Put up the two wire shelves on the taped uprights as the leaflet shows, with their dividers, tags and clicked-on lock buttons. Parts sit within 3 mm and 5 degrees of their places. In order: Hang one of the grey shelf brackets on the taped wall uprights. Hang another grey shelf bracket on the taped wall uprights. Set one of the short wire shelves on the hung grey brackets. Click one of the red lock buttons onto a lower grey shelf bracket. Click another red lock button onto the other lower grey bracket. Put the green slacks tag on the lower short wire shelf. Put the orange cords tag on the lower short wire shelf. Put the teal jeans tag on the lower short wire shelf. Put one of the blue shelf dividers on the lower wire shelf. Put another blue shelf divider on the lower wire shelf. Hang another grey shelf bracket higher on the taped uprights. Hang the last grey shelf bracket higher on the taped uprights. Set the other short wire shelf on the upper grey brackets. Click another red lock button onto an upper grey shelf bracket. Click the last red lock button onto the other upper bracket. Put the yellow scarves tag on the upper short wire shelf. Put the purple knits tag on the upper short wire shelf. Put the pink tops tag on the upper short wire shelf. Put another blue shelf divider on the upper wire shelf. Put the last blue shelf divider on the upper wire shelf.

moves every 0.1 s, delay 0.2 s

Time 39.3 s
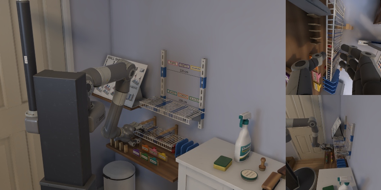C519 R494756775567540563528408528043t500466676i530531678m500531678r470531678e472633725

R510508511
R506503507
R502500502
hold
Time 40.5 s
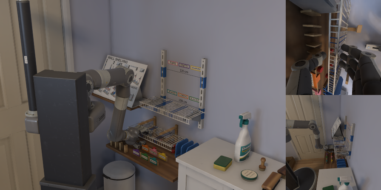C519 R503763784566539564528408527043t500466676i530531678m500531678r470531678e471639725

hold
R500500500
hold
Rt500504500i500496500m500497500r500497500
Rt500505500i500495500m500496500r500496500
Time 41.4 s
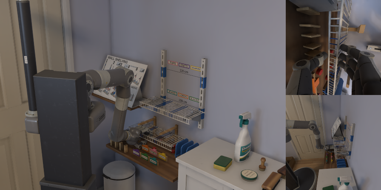C519 R503763784566539564528408527034t500470676i530527678m500527678r470528678e470639725

Rt500507498i500495499r500497500
Rt500523491i500486497m500489497r500488497
Rt500538482i500478493m500481493r500479493
Rt500541479i500476492m500478492r500478492
R501500500i500476491m500479492r500478492
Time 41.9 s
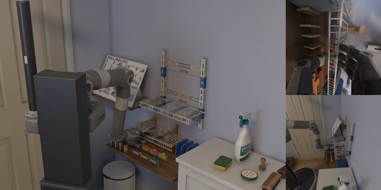C519 R503762784566539564528408527016t500482672i530523677m500521676r470523677e470639725

R501496500498500502500t500531483
R500490500496500504500
R500482500495500505500t500532482i500478492e506469500
R499477499494500506500e508463498
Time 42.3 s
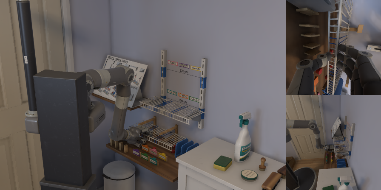C519 R503760784564545562532411531015t500482673i530521677m500520676r470521677e471634725

R498478497494500506500
R496481496495500505500
R490487490496500504500
R483490484496500503500
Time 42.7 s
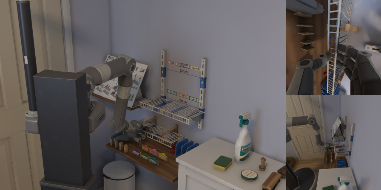C519 R502753783560555558540416538015t500481673i530521677m500520676r470521677e474619724

R477490477495500504500
R473488474494500505500
R472486472494500506500
R471485472496500504500e499478496
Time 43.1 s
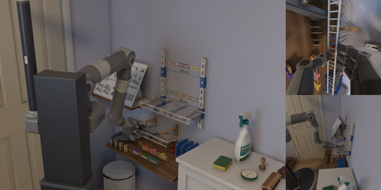C519 R490748772555565553547424545015t500481673i530521677m500520676r470521677e473608723

R471489471499500500500e496493501
R471494470502500497500
R474497474504500496500
R479497480504500496500
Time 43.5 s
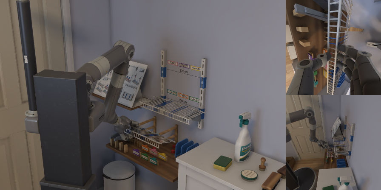C519 R478744759554565553547424546015t500481673i530521677m500520676r470520677e471604723

R487497487505500495500
R494496493506500494500
R497496497506500493500
R500495500507501492500
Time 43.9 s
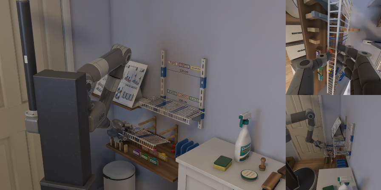C519 R473743755558559557542419540015t500481673i530521677m500520676r470520677e467610727

R501495501507501492500
R503495503506500493500
R508497508504500495500e501510500
R514500514
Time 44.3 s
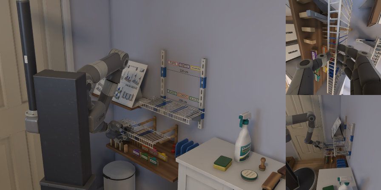C519 R474740756564546562533411532015t500481673i530521677m500520676r470520677e463617729

R522501521501500499500
R528501528
R531502531501500499500
R533502532
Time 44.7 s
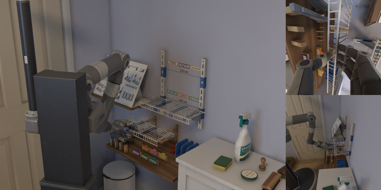C519 R484741766565544562532410531015t500481673i530520677m500520676r470520677e466616728

R532502532501500499500
R529501529
R522501522e506501497
R515500514
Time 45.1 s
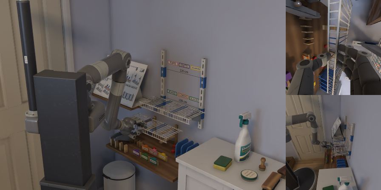C519 R497743778565543562531410530015t500481673i530520677m500520676r470520677e468616727

R507499506
hold
hold
hold
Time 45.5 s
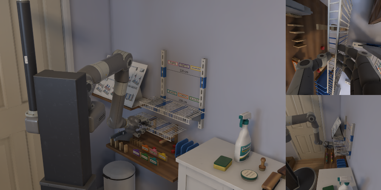C519 R501743782565543562531410530015t500481673i530520677m500520676r470520677e469616726

R503502503500499499500
R505505505
R503506504
R500507501500500500500
hold
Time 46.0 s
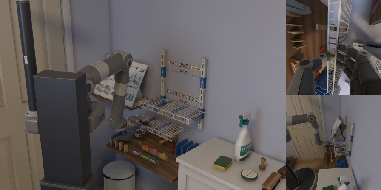C519 R502745784565543563531410530015t500481673i530520677m500520676r470520677e469618726

R500500499
hold
hold
R500500500500500500500i500480492m500483493
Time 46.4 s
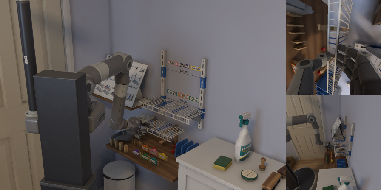C519 R502746784564544563531410531015t500481673i530520677m500520676r470520677e469619727

Rt500523489i500487495m500489496r500489496
Rt500502499i500500499m500502500r500501500
Rt500487503i500510501m500511502r500510502
Rt500484503i500512501m500512501r500512501
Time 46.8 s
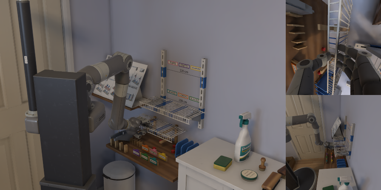C519 R502746784564544563531410531015t500481673i530521677m500520676r470520677e469619726

Rt500482503m500510501r500510501
Rt500491501i500504500m500504500r500504500
Rt500497500i500501500
Rt500501500
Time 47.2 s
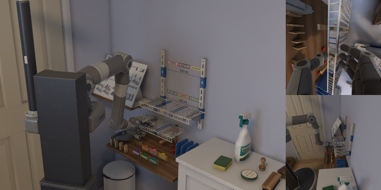C519 R502746784564544563531410531043t500465676i530532678m500532678r470532678e469619727

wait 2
R496497497
R492494492
R486491487
R482491483
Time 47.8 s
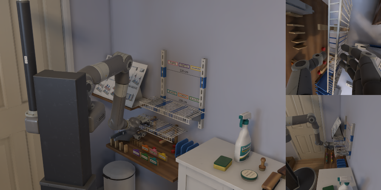C519 R501745783564544563531410531043t500466676i530532678m500532678r470532678e469618727

R479494480
R479498479
R483500483
R489500489e501503500
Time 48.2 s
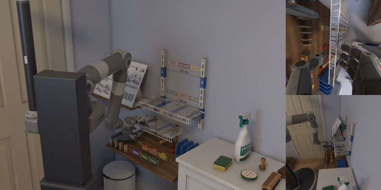C519 R492742774564544563531410531042t500466676i530532678m500532678r470532678e467615727

R495500495
hold
hold
R500500500
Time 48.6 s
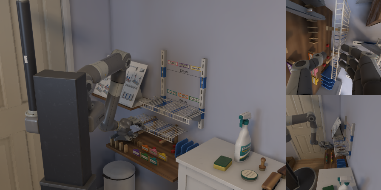C519 R489742771564544563531410531042t500466676i530532678m500532678r470532678e467616727

hold
Rt500491503i500514503m500508503r500512503
Rt500472506i500543503m500527505r500538504
Rt500454503i500565494m500546502r500574490
Rt500452497i500567482m500548497r500568483
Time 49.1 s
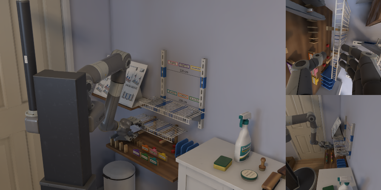C519 R489742771564544563531410531051t500462678i530540680m500537680r470539680e467616727

Rt500466495i500550477m500533495r500551477
Rt500481495i500526485r500522486
Rt500491497i500513491r500513490
hold
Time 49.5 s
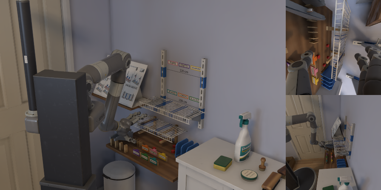C519 R489742771564544563531410531152t500413678i530615664m500588679r470616664e467616727

R501501500i500504497
R505505500498500502500
R512508500496499505500
R527504499494498508500
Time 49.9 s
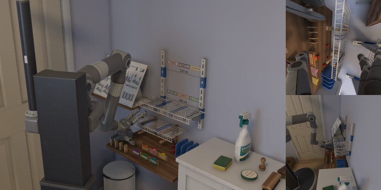C519 R489743771564544563531410531152t500408676i530625657m500591678r470624657e468616727

R540498499491496511500
R547492501490495511500
R548490504491494509500
R545496513493493505500
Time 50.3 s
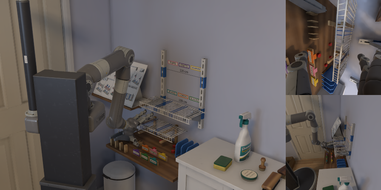C519 R502744771555558560541418541152t500407676i530625657m500591678r470624657e475604721

R540503520495492502500
R529508518498494501500
R518508512499496500500
R507505505
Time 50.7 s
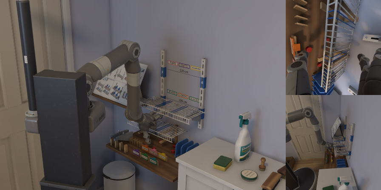C519 R521744777545566559540425553152t500407676i530625657m500591678r470624657e481602715

R501501502
hold
hold
R501504503
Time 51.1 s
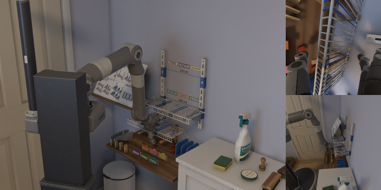C519 R524746779544567560539426554152t500407676i530625657m500591678r470624657e482604715

R502509506
R503513508
R503513507
R502511504
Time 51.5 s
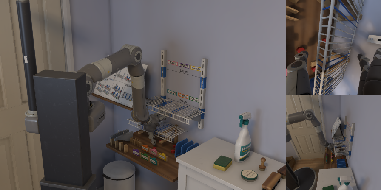C519 R525749781544567560539426554152t500407676i530625657m500591678r470624657e482608716

R500508501
R500504500
R500504499
R505504495501500500500
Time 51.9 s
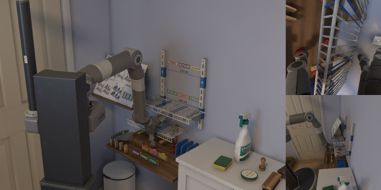C519 R525752782544567560539426555152t500408676i530625657m500591678r470624657e482611717

R511504489t500498499
R518503481t500497499
R524503475
R526503473t500495498
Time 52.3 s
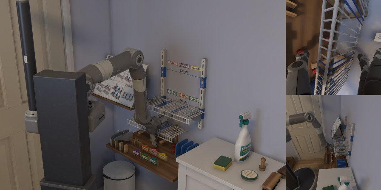C519 R529752778543567560540426554152t500410677i530625657m500591678r470624657e486610714

R526503472
R526503472t500494497
R526503472t500493497
R525503471
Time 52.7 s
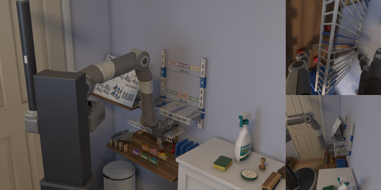C519 R540752767543567560540426554152t500410677i530625657m500591678r470624657e494610706

R523503469501501499500t500492497
R519504467
R515504465500500499500t500493496e518502475
R508504463t500493496e517501475
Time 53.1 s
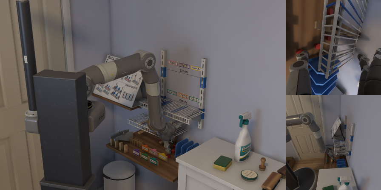C519 R550752753544567560541426553152t500409677i530625657m500591678r470624657e501610697

R502504462t500492495e513501480
R494504462t500491495
R489504463
R487504464
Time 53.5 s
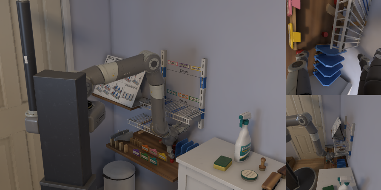C519 R550752739544567559540426554152t500409676i530625657m500591678r470624657e506608688

R485504465t500490496
R484504466500499500500
R484504467t500490495
R486504472t500489494
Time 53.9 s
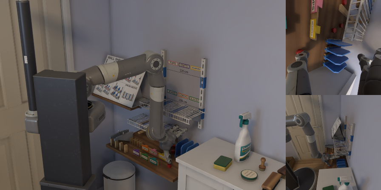C519 R544752725544567560540426554152t500409677i530625657m500591678r470624657e509607682

R490504480
R495504489
R497504495
Rt500489495
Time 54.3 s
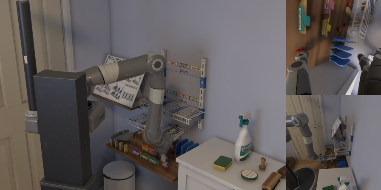C519 R540752717544567560540426555152t500408676i530625657m500591678r470624657e511607677

Rt500490495
R499504499t500499498m500496500
R499499499t500511500m500488500
R499492500t500512500m500489500
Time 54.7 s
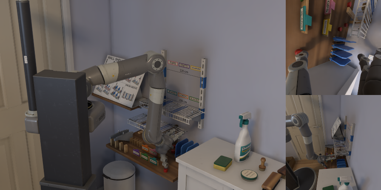C519 R539752716543568559540427555152t500408676i530625657m500588679r470624657e511606678

R500485502t500512500m500490499
R499484501499500500500t500510500m500490500
R499487500497501501500t500508500m500489500
R497492499495501502500t500506500m500488500
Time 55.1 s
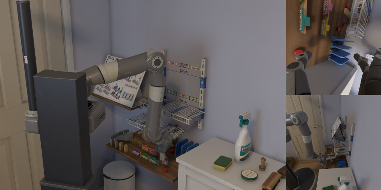C519 R539747717544568559540427555130t500422676i530625657m500574678r470624657e510601677

R497497498495501503500t500506500m500489500
R497500498495500503500t500507500m500489500
R498502497494500503500t500508500m500488500
R498502497494501503500t500509500m500489500
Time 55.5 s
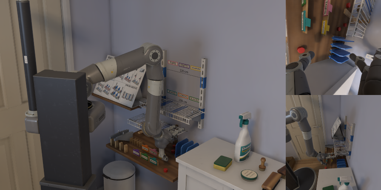C519 R538745716541573554543432560108t500429676i530625657m500560678r470624657e506596681

R497503498494501503500t500509499m500488497
R497503497494501503500t500509500m500488492
R497504497495500503500t500509500m500488487
R497504497495500503500t500510500m500488485
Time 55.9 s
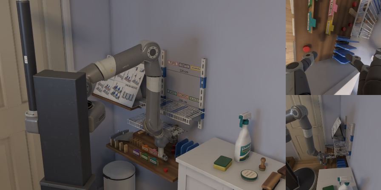C519 R537747714538580546547441565079t500440676i530625657m500542673r470624657e503593685

R498504497494501503500t500510500m500489490
R498504497494501503500t500510495m500490495
R498504497495500503500t500512489m500492499
R498504497495500503500t500512485
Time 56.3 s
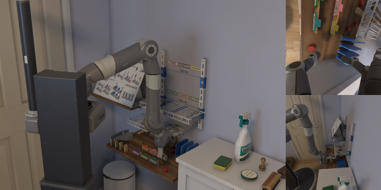C519 R536749713535585539550448569057t500450675i530625657m500530661r470624657e501592688

R498504497494500503500t500513486
R497504498494500503500t500510491
R497504497495501504500t500507496
R498505496495501504500t500505500
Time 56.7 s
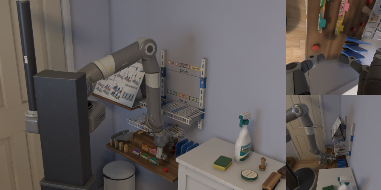C519 R535751712531589532552456573035t500466658i530625657m500525660r470624657e500591690

R498505497495500503500t500505501
R497505498495500504500
R497504497495500504500
R498504496495500504500
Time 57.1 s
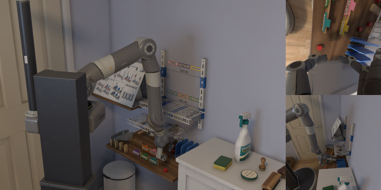C519 R533753710525594525556465576029t500473658i530625657m500525660r470624657e499591690

R498504497495500504500
R498504497495500504500
R499504497495500504500
R499504496495500504500
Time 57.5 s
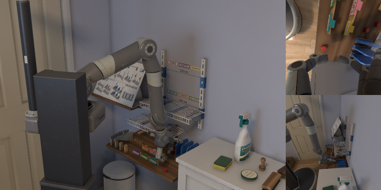C519 R532755708519597518557475578028t500473658i530625657m500525660r470624657e500591689

R499504497496500504500
R498505498496500504500
R499505496495500504500
R499505497496500504500
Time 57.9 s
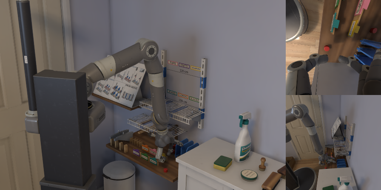C519 R532757707513599511558484579028t500473658i530625657m500525660r470624657e503593686

R499505497496500505500
R499506497496500505500
R500507497496499505500
R499508497496499505500
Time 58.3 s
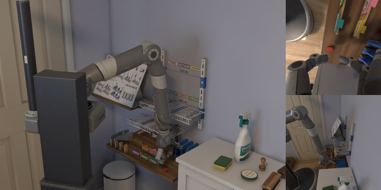C519 R531760705506600505559493580028t500473658i530625657m500525660r470624657e506596682

R500510497497500504500
R501513498498500503500
R500515499
R500513500
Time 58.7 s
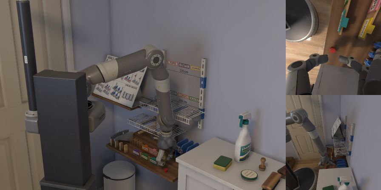C519 R531764704500600501559499581028t500473658i530625657m500525660r470624657e509602679

R500508500
hold
hold
hold
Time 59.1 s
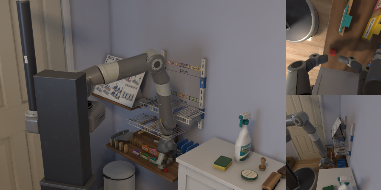C519 R531768704500600501559499581028t500473658i530625657m500525660r470624657e510605680

R499504500499500500500
R498509500
R498511501
R500511501
R500511500
